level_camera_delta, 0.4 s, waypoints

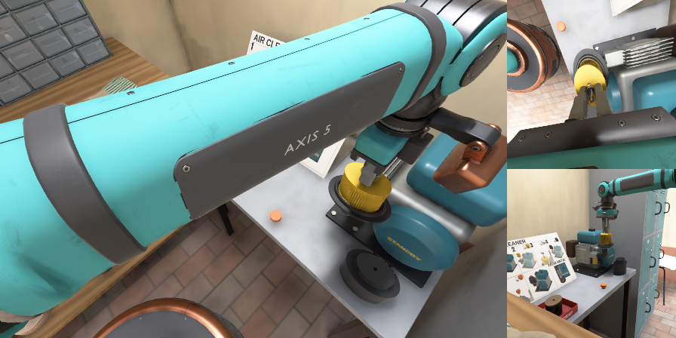R 169 364 246, 0 100 0, 73 0 68, 14. Camera 1363, -7 80 59, 100 8 0

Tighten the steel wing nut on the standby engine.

R500500501500500500532
